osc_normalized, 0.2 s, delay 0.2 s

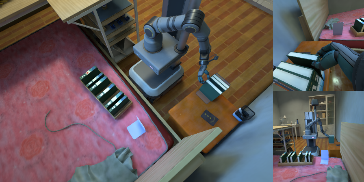R -50 441 256, -4 82 -57, 98 -9 -20, 18, tips 14 25 104, 18 54 105, 3 56 106. Base. Camera 555 509 1135, -20 -35 -92, -77 64 -8

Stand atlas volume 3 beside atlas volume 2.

[0.011, -0.008, 0.009, 0.012, 0.021, 0.101, 0.44, 0.000, -0.015, 0.002, 0.001, 0.010, 0.001, 0.000, 0.018, 0.001, 0.000, 0.000, 0.000]
